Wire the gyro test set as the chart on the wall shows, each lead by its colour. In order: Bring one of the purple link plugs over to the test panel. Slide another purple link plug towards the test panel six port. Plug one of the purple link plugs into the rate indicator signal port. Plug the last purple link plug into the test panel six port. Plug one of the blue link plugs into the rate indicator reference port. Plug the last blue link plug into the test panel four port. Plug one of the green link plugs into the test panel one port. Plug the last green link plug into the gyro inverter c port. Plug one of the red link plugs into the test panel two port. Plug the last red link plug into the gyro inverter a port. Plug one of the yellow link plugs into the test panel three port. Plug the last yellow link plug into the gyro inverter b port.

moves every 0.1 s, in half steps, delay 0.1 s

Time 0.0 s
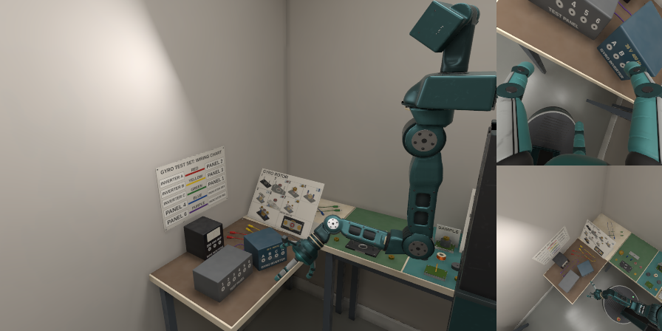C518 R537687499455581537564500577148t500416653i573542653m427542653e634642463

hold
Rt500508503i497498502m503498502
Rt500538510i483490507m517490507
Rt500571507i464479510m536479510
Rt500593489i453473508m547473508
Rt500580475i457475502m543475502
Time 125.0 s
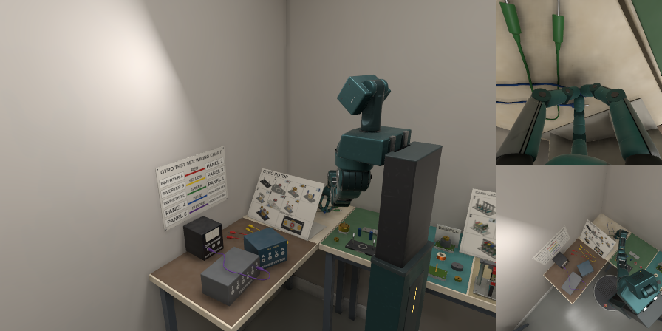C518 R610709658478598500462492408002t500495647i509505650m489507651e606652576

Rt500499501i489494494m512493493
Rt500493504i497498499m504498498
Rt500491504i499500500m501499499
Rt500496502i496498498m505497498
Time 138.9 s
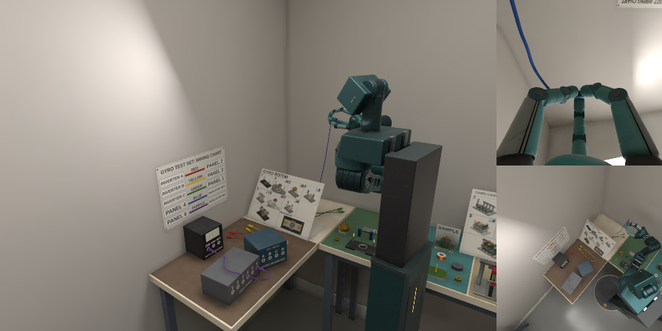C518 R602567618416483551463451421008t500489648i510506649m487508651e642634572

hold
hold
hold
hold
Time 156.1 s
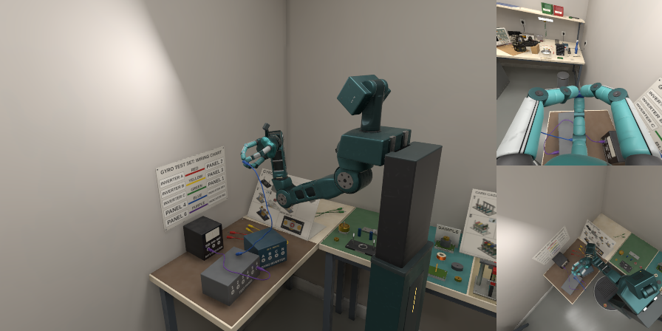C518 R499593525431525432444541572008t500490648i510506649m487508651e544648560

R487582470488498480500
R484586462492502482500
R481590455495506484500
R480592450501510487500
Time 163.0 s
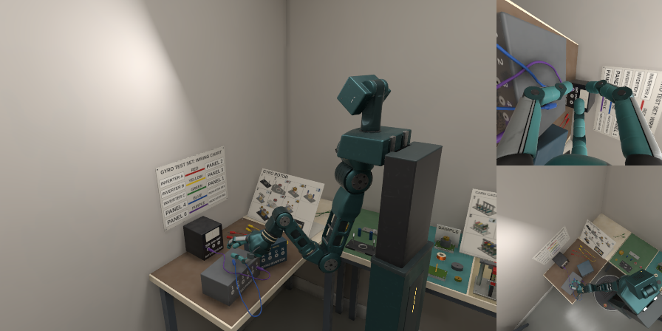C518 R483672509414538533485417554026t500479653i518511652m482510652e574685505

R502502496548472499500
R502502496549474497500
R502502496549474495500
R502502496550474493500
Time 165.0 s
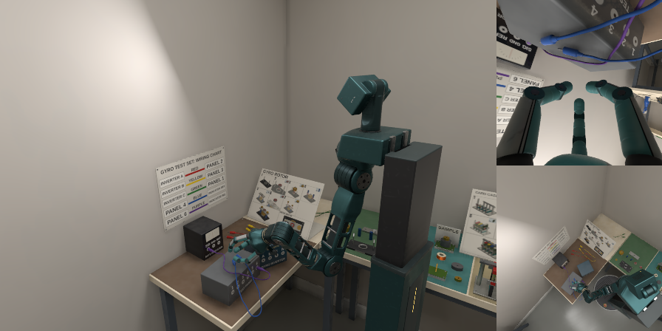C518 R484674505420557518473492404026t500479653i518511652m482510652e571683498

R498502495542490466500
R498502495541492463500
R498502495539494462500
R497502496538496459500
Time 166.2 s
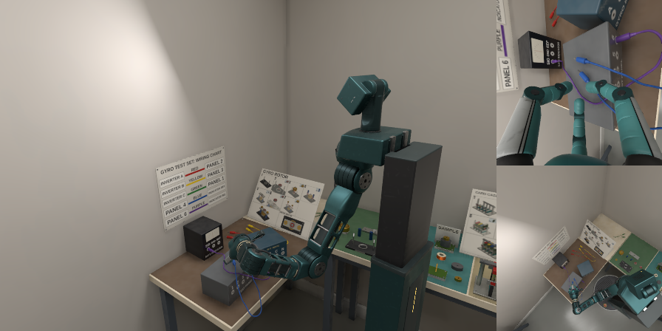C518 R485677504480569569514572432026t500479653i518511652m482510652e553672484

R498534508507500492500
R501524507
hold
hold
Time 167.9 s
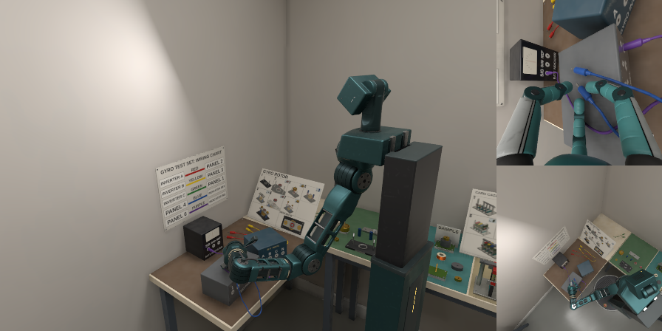C518 R482688514488568572511573433025t500479653i518510652m482510652e550672488

R500508500t500504498i495497498m505497498
R500510500t500510496i488493495m512493495
R500510500t500519490i477487486m523487486
R500508500t500526484i469482475m531482475
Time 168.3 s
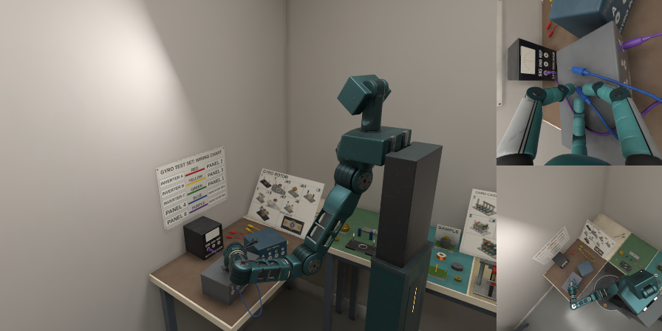C518 R482689514488568572511573433008t500490648i511507650m488507650e550672488

Rt500522484i467481470m533481470
Rt500513490
Rt500512492
Rt500511493
R500498500
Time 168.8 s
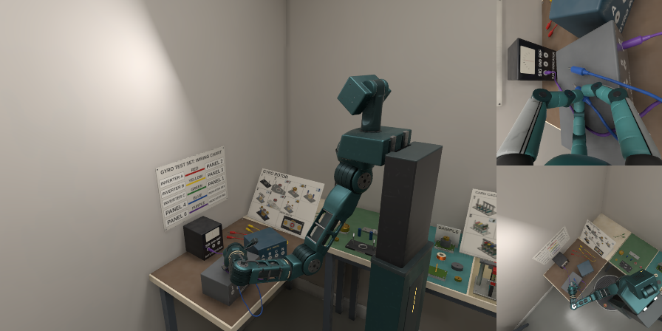C518 R482689514487568572511573433001t500498643i511506649m489506649e550672488

R500488500i467482470m533482470
R500478500m533482470
R500472500t500510494m533482470
R502468501m533482470
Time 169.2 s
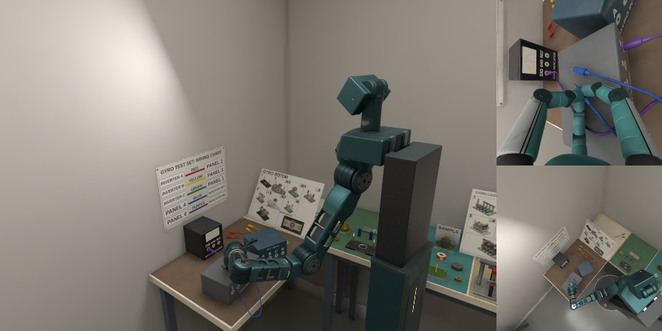C518 R482685514488568572511573433001t500499643i511506649m489506649e550672487

R500466500i467482469m533482470
R500476500i466482469m534482469
Ri466482469m534482470
Ri466482469m534483470
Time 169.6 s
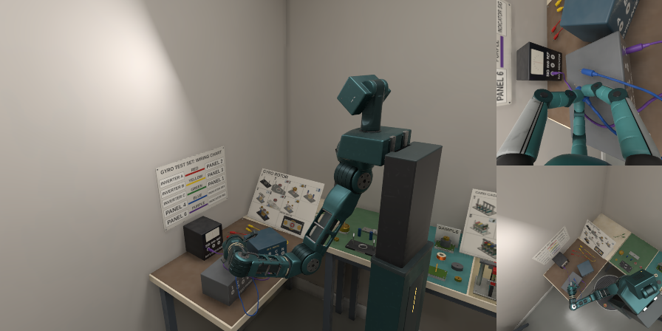C518 R482681514488568572511573433001t500499644i511506649m489506649e549671487

Rt500509494i466483469m534483469
Ri466483469m534483469
Ri466483469m534483469
Ri466483468m534483469
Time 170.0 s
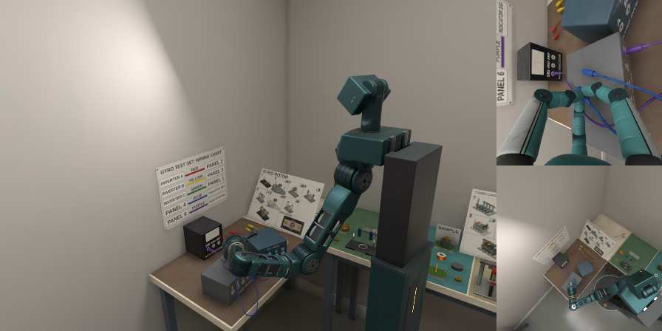C518 R482681514488568572511573433001t500499644i511506649m489506649e549671487

Ri466483468m534483469
Ri465483468m534483469
Ri465483469m534483469
Ri465483468m535484468
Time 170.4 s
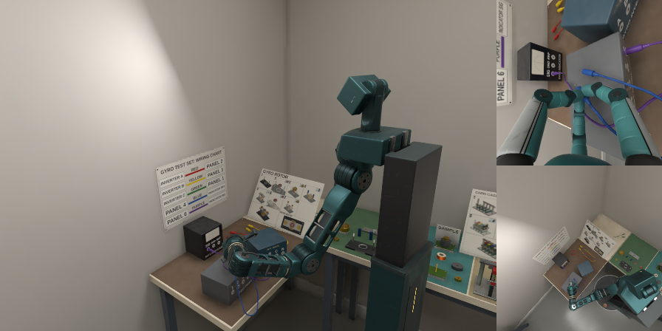C518 R482681514488568572511573433001t500499644i511506649m489506649e549671487

R499498502t500508495i465484468m535484469
R498488508i465484468m535484469
R497476514i465484468m535484469
R494478531500496500500i465484468m535484468
R491486550500492500500i465484468m535484468
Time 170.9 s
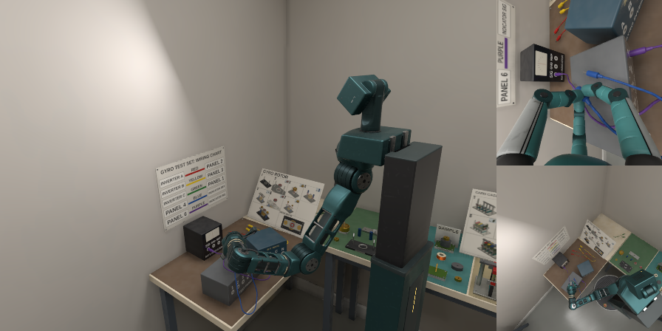C518 R481677517487568572512573433001t500499644i511506649m489506649e549671488

R489496565500484500500i465484467m535484468
R487502573500478500500i464484467m535484468
R486506584500470500500t500507496i464484467m535484468
R484508592498464499500i464484467m536484468
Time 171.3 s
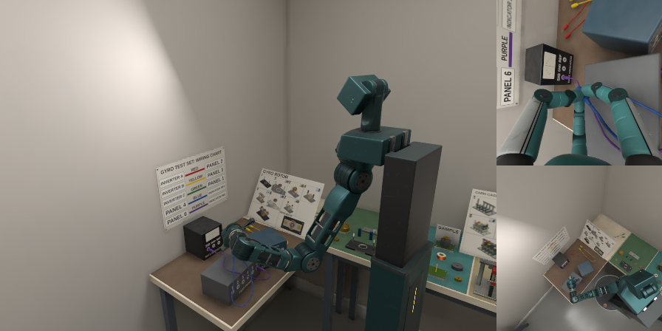C518 R477677535474569568525572436001t500499644i511506649m489506649e554676497

R485508599498458499500i464484467m536484468
R483510602500456500500i464484467m536484467
R482514600500458500500i464484466m536484467
R481520592500462500500i464484466m536484467
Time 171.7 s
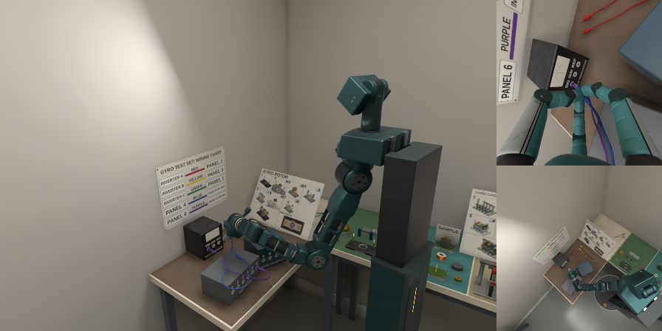C518 R474680553458570558542571444001t500499644i511506649m489506649e564681509

R482536574501468503500t500506496i464484466m536484467
R484552555501476503500i464484466m536484467
R484560533500486500500i464484466m536484467
R486560517t500506497i464484466m536484467
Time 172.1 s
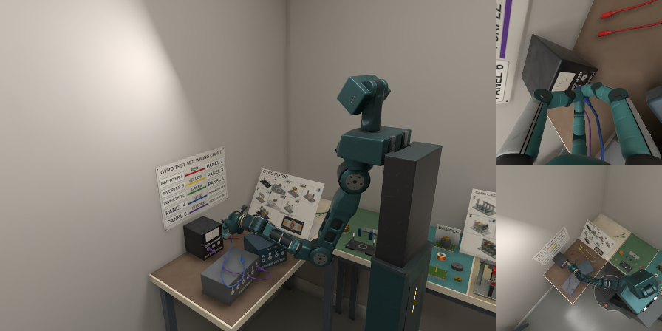C518 R469691566449570550551571452001t500498644i511506649m489506649e569683514

R489554508i464484466m536484466
R493546505i464484466m536484466
R495536504i463484466m537484466
R497528505i463484465m537484466
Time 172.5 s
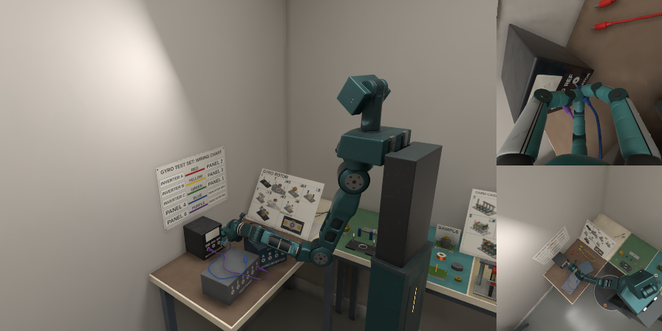C518 R468699567448570549551572452001t500498644i511506649m489506649e570683514

R498516504t500505497i463484465m537484466
Ri463484465m537484466
Ri463484465m537485465
Rt500505498i463484465m537485466
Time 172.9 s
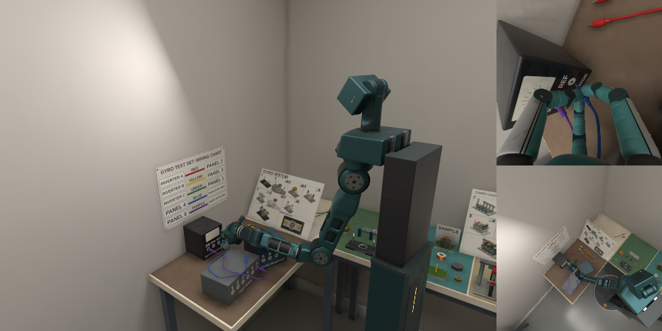C518 R467701567448570550551572452001t500498644i511506649m489506649e570683514

Ri463484465m537485466
Ri463484465m537485465
Ri463484465m537485466
Ri463484464m537485465
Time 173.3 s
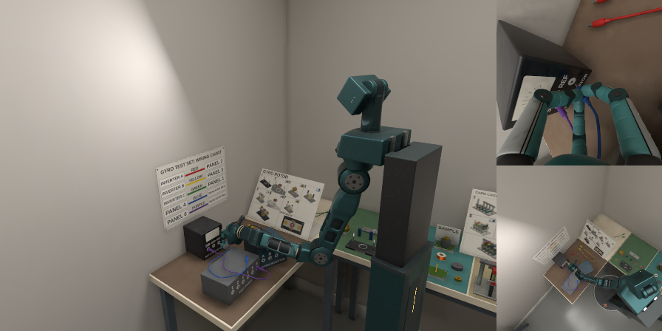C518 R467701567448570550551572452001t500498644i511506649m489506649e570683514

Rt500504498i463484465m537485465
Ri463484464m537485465
Ri463484464m537485465
Ri462484464m537485465
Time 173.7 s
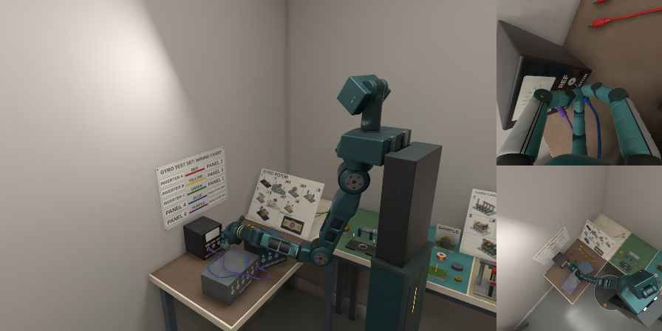C518 R467701567448570550551572452001t500498644i511506649m489506649e570683514

Ri462484464m538485465
Ri462484464m538485464
Ri462484464m538485465
Rt500503499i462484464m538485465
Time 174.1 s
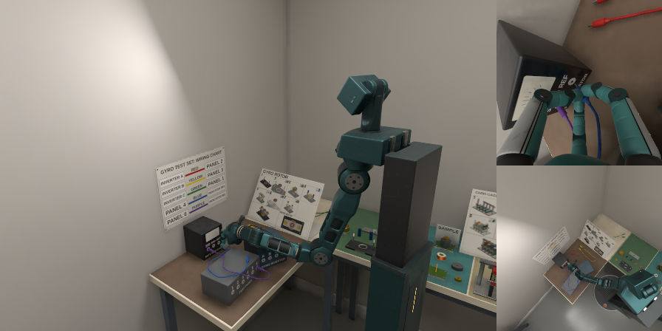C518 R467701567448570550551572452001t500498644i511506649m489506649e570683514

Ri462484464m538485465
Ri462484464m538485464
Ri462485464m538485464
Ri462485463m538485464
R500500500498498499500i462485463m538485464
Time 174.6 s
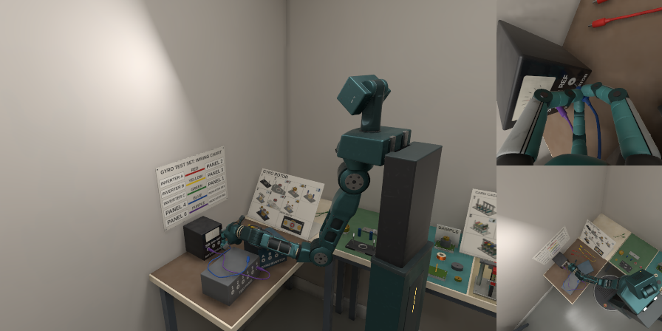C518 R467701567448570549551571452001t500498645i511506649m489506649e570683514

R499500502495494497500i462485463m538485464
R497498505493492496500i462485464m538485464
R495498504492490493500i462485464m538485464
R495498504494492494500t500502499i462485464m538485464
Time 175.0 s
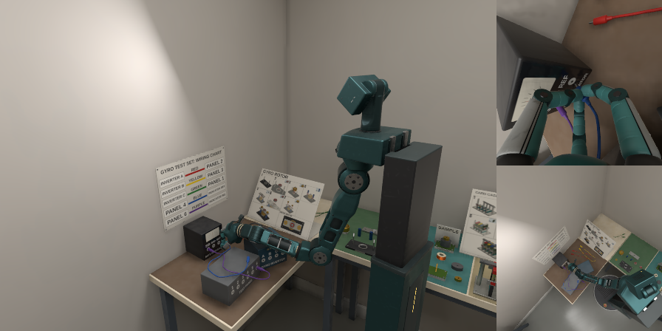C518 R467701567448574544556568452001t500498645i511506649m489506649e569683516

R495498504i462485464m538485464
R495500504498498499500i462485464m538485464
R495500504i462485465m538486465
R494500506t500502500i462485465m538486465
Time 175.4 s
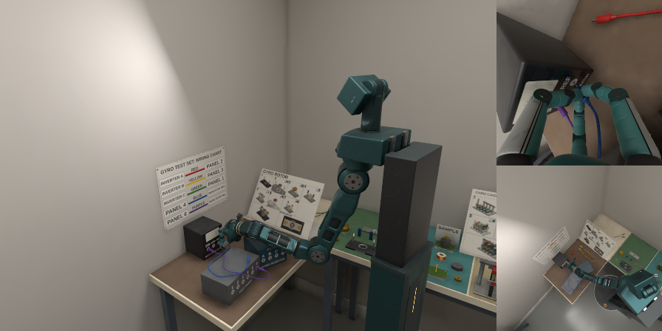C518 R466701568448575541558566452001t500498644i511506649m489506649e568682517

R494500506i462485464m538486464
R492500507i462485464m538486465
Ri462485464m538486465
Ri463486466m537486466
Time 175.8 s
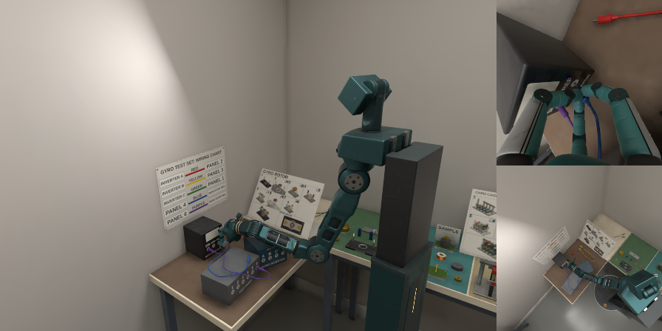C518 R466701568448575541558566452001t500498645i511506649m489506649e567682517

Ri463486466m537487466
Rt500501500i462486465m537486466
R495502504i462486465m538486466
R499502502i462486465m537487466
R504502497i463486466m537487467
R507500495i463486466m537487467
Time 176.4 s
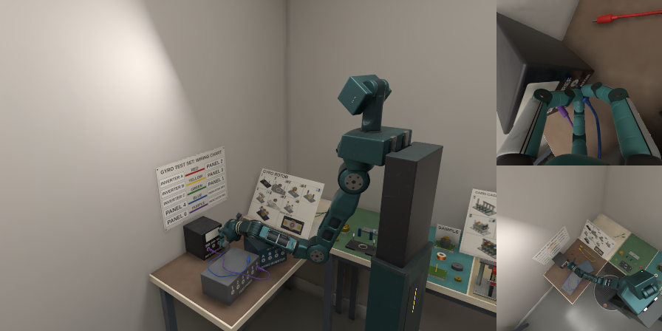C518 R466701568448575541558566452001t500497645i511506649m489506649e568682517

R509500491i463486465m537487466
Rt500501500i462486465m538487466
Ri462486465m538487466
R500500500i463487466m537487467
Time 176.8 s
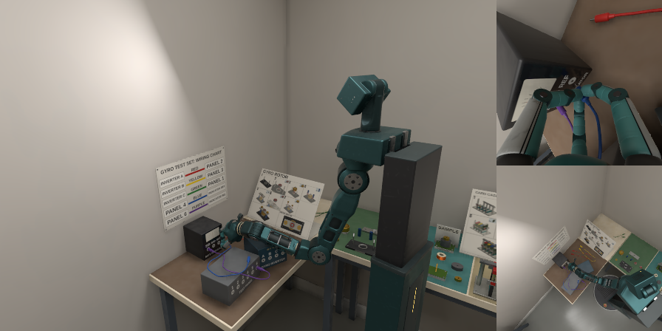C518 R467701567448575541558566452002t500497645i511506649m489506649e569683516

Ri463487466m537487466
Ri462487465m537487466
Rt500501501i462486465m538487466
Ri462487465m538487466
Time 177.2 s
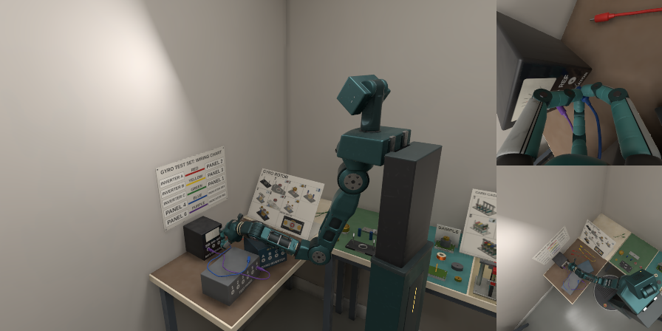C518 R467701567448575541558566452002t500497645i511506649m489506649e569683516

Ri463487466m537487467
R500500500502500501500i462487466m538487466
R499500502504504505500i462486465m538487465
R499500502506506506500i462486464m538487465
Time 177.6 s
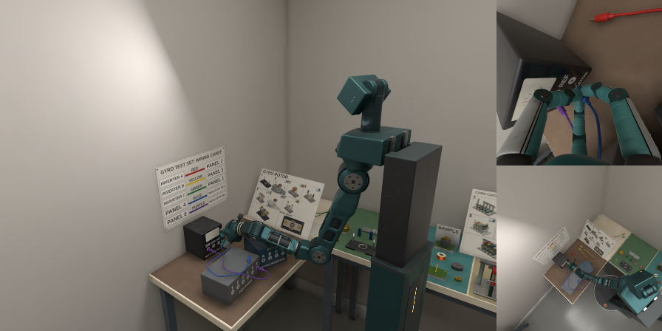C518 R467701567448574542557567452001t500497645i511506649m489506649e569683516

R500498500508506507500i462487465m538487466
R497498501508504507500i462487465m538487466
R496500503i462487465m538487466
R495500504i462487465m538487466
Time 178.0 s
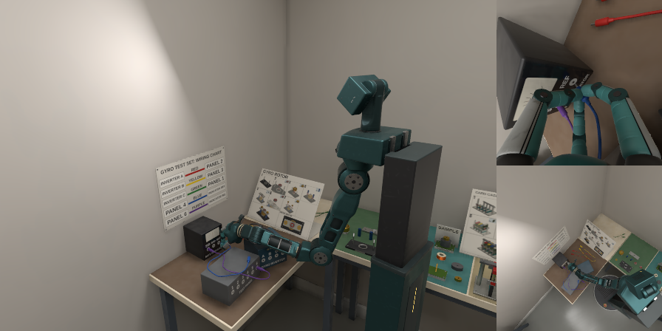C518 R467701568446570548552572454001t500497645i511506649m489506649e570683515

R494500506t500500501i462487465m538487466
R494500506i462487465m538487466
R494498506i462487465m538487466
R492500507i462487465m538487466
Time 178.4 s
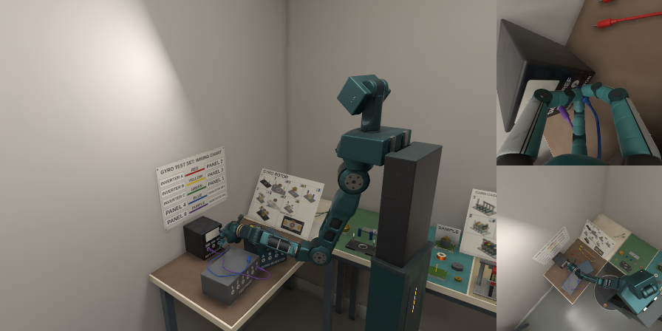C518 R466700569446570548552572454002t500497645i511506649m489506649e569683515

Ri462487466m538488466
Ri462487466m538487466
Ri462487466m538488466
Ri462487466m538488466
Ri462487466m538488466
R494504506i462487466m538488466
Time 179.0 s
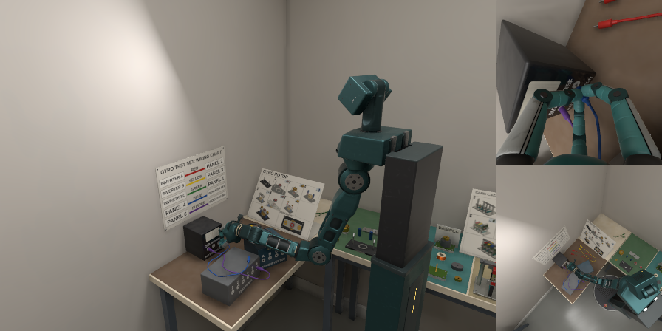C518 R466700569446570548552572454002t500497645i511506649m489506649e568683515

R493506505i462487466m538488466
R492508507i462487465m538488465
R491508509t500499501i462487465m538488465
R490508510i462487465m538488465
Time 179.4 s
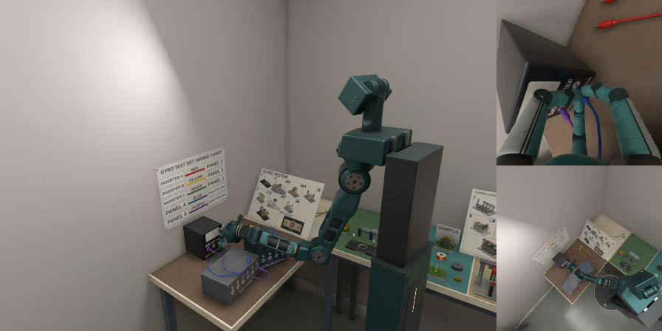C518 R465701569446570548552572454002t500497645i511506649m489506649e568683516

R487508511t500500501i462488467m538488467
Ri462488467m537488468
Ri462488467m538489468
R491506509i462488467m538489468
Ri462488467m538489468
Rt500497502i465490471m535491472
R494508506t500495503i467492475m532492476
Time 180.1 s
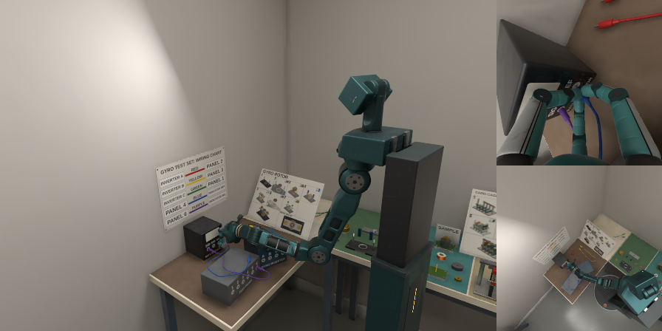C518 R465701569446570548552572454002t500496645i511506649m489506649e568682516

Rt500494504i469493478m530493479
R494508506i471494480m529494480
Ri472494482m527494482
R494504506i473494483m526494483
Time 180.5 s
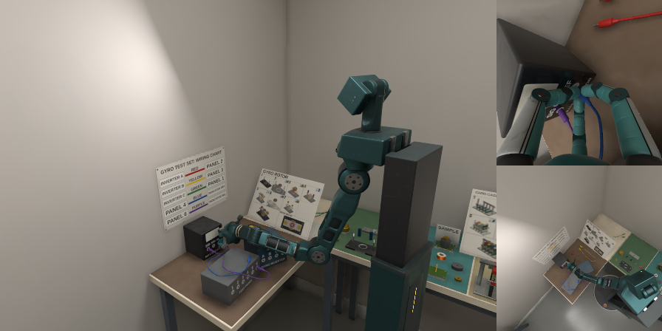C518 R465702569446570548552572454006t500492648i511506649m489506649e568683516

R493504508i474495483m526495484
Rt500499500i475495484m525495485
Ri475495485m525495485
Ri475495485m524495485
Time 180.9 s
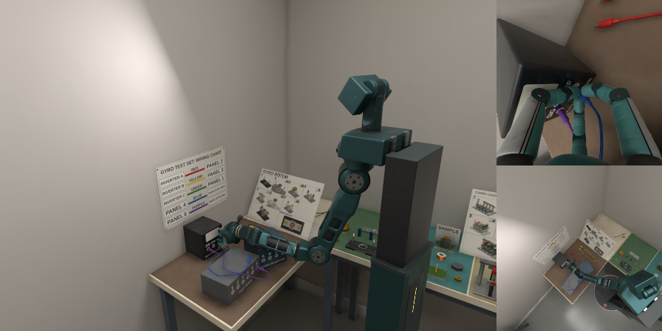C518 R465702570446570548552572454006t500491648i511506648m489506648e568682516

Ri476495486m524495486
Ri476495486m524495486
R494502506t500505497i469490478m530491479
R492502507t500512493i464486469m536486470
R491502509t500513492i463485468m537486469
R490502510i463485468m537486469
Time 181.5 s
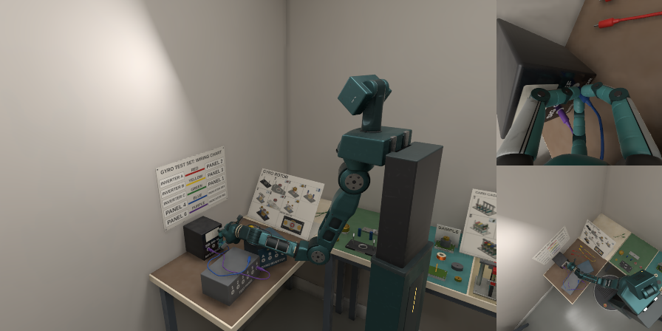C518 R465702570446570548552572454004t500493647i511506648m489506648e567682516

R489502512i463485468m537486469
R486502513i463485468m537486469
Rt500511493i463486468m537486469
R486502513t500518487i469482474m531482474
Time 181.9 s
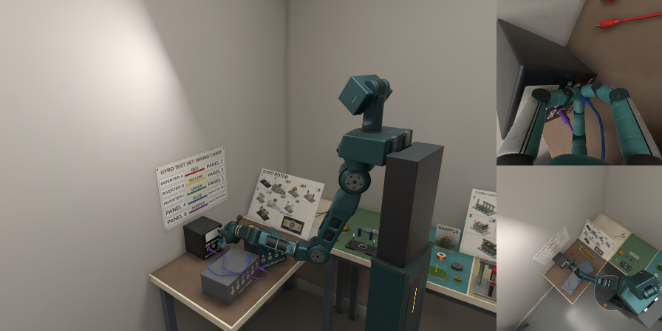C518 R464702570446570548552572454004t500494646i511506648m489506648e567682516

R486504513
hold
Rt500516488
hold
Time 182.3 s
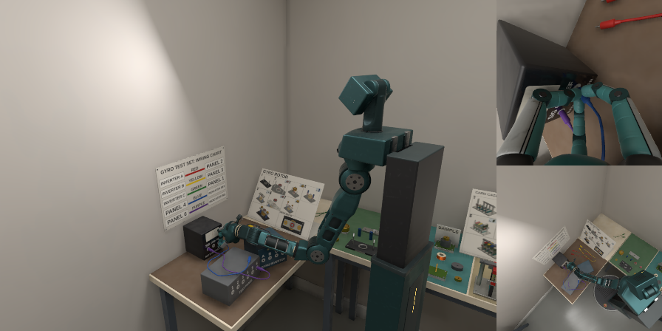C518 R464702570446570548552572454003t500496645i511506648m489506648e567682516

hold
R485504510506500494500
R485504510512500491500
R484504512513500489500
R485504510509500491500t500509493i468482472m532482472
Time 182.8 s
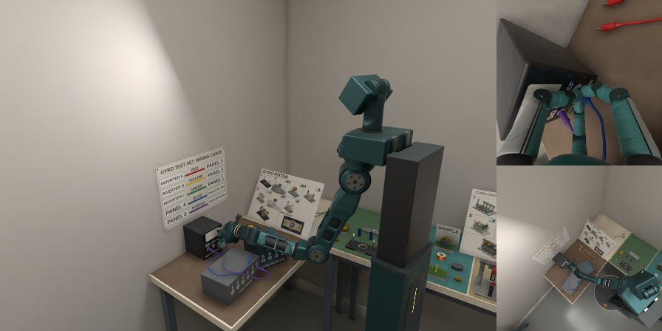C518 R463702571449569551555572458000t500501642i511506648m489506648e565681516

R490502510500500500500t500510493i469482473m531482473
R494502511490500510500
R494502511486500513500
R492504510488500509500
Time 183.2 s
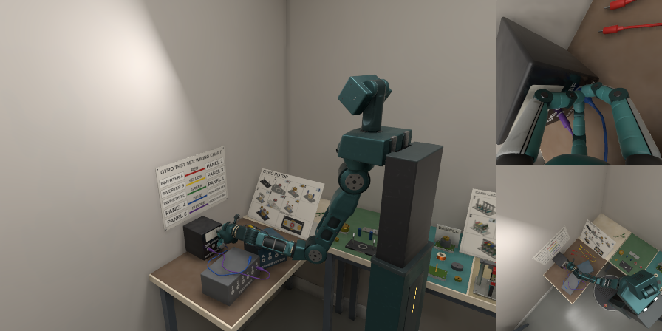C518 R463702571447569549553572455000t500501642i510506648m489506648e565682517

R491504509500502500500
R491504509509502491500
R490504506509500491500
hold
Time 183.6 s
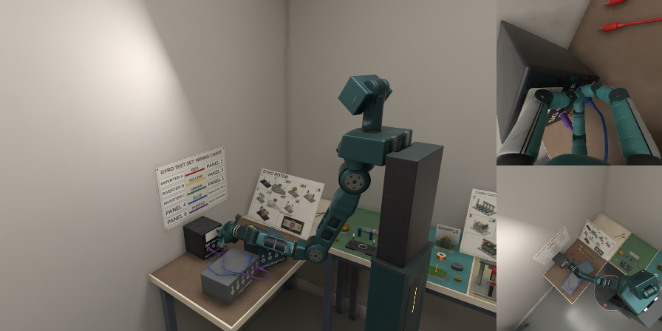C518 R463702571449569551554572457000t500501642i510506649m489506648e565681516

hold
R497502505499500497500
R500500500t500507495i475486481m525486481
R503500499t500503498i491495495m509495495
